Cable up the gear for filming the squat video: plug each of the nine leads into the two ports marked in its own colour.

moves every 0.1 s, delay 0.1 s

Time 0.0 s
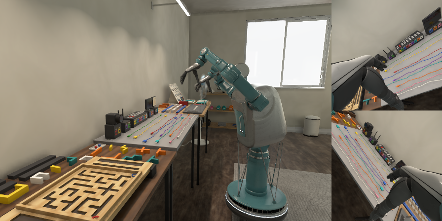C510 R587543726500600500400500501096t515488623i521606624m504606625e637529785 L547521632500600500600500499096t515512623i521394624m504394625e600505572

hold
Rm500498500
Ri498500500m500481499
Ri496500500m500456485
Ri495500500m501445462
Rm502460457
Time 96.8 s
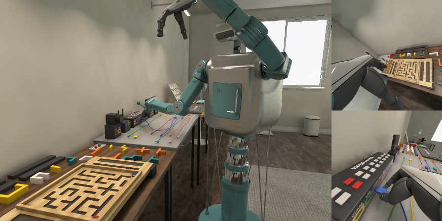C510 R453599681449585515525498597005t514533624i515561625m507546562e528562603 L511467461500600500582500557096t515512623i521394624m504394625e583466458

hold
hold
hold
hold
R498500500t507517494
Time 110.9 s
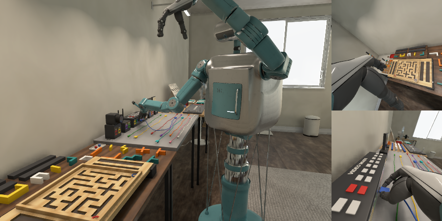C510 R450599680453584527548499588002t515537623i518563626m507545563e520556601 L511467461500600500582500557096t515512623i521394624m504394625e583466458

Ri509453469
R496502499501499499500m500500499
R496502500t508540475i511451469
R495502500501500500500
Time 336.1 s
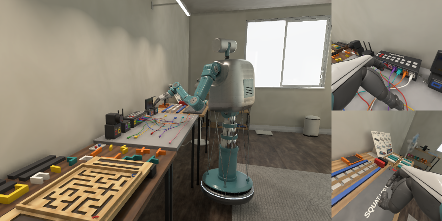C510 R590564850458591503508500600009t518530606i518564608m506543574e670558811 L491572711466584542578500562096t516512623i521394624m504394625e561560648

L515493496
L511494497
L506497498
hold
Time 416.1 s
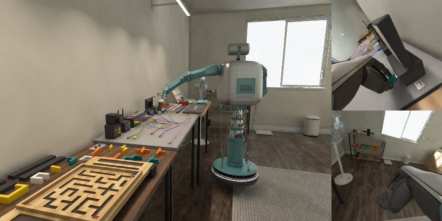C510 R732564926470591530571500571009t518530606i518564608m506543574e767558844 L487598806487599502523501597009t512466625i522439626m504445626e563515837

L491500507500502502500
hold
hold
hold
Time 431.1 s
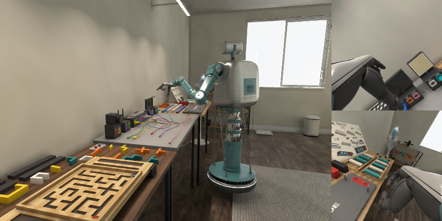C510 R640564902459591511527500596009t518530606i518564608m506543574e712558848 L499552774455586525583551476071t516512623i515394624m506456574e574554698

L527513545515513493500e484476483
L530517538513512490500e485477486
L531520532512511488500e486477488
L532521526510509487500e486478490
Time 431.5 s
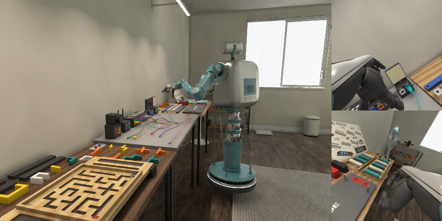C510 R640564902459591511527500596009t518530606i518564608m506543574e712558848 L512560790474585546586542471071t516512623i515394624m506456574e567544692

L533522520508508486500e487479492
L532522515507507485500e489481493
L531521511506506485500e490482495
L529521507505505486500e491483496
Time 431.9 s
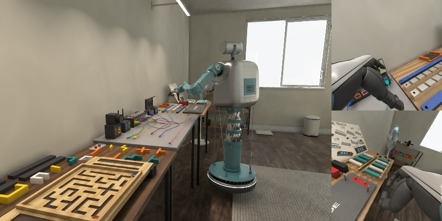C510 R640564902459591511527500596009t518530606i518564608m506543574e712558848 L525569796494583555590528467071t516512623i515394624m506456574e563536689

L527519504503504486500e491485497
L524518502502503487500e492487498
L522515500502502489500e493488499
L519513499501501490500e494489499
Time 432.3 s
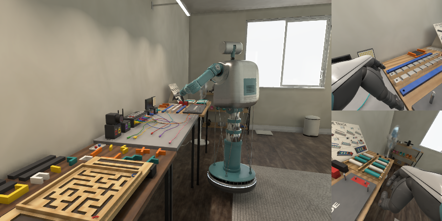C510 R640564902459591511527500596009t518530606i518564608m506543574e712558848 L537576797512581558592512464071t516512623i515394624m506456574e560531688

L516511498501501491500e495491500
L513509498501501493500e496492500
L510507498500501494500e497494500
L507504499500500496500e497496500
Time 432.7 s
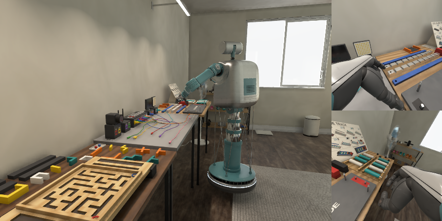C510 R640564902459591511527500596009t518530606i518564608m506543574e712558848 L543580796522578559593502463071t516512623i515394624m506456574e558528688

L504503499500500497500e498497500
hold
hold
hold
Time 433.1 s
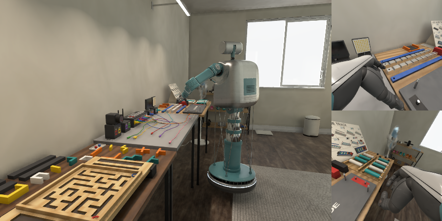C510 R640564902459591511527500596009t518530606i518564608m506543574e712558848 L544581796524578559593500463071t516512623i515394624m506456574e557527688

hold
hold
L500500501
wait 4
L502503496t500490501i500504501
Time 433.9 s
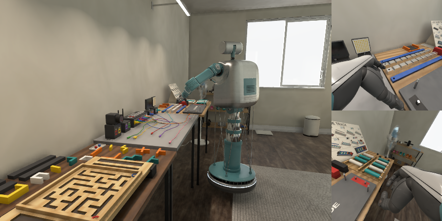C510 R640564901459591511527500596009t518530606i518564608m506543574e712558848 L544581797524578559593500463071t516512623i515394624m506456574e557527688

L505508490t500485502i500509502
L510515481t500485498i500511501
L513521473500500501500t500487491i500513496
L516527467t500488484i500511492
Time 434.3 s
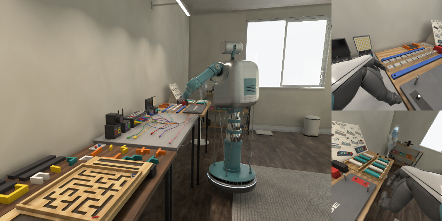C510 R640564902459591511527500596009t518530606i518564608m506543574e712558848 L547586791524578559593500463050t516496623i515406626m506456574e564529682

L517529465t500490485i500511485
L515526468t501489491i501511486
L513522473t501488496i501511491
L509515482t501492499i501510497
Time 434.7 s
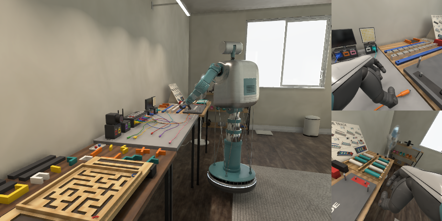C510 R640564901459591511527500596009t518530606i518564608m506543574e712558848 L553597777523578559593501463027t517482607i516423609m506456574e580532673

L505510489t500498499i501506499
L502504495i501505500
L501501498t500501500
Lt500499500i500503500
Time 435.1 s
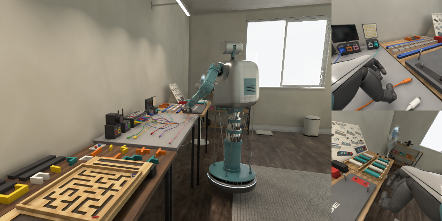C510 R640564902459591511527500596009t518530606i518564608m506543574e712558848 L556600773523578559593501463018t517477606i517431608m506456574e583532672

Lt500496500
Lt500499500i500502499
Lt500495499i501506498m500500498
Lt500501500i500501500m500500501
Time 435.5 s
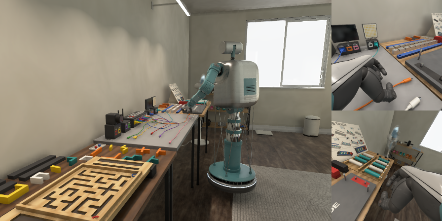C510 R640564902459591511527500596009t518530606i518564608m506543574e712558848 L556600772523578558593501463014t517475606i517434607m506456574e583532672

Lt500496499i500503499m500500499
Lt500500501i499497501m500500501
hold
L500501501e495498501
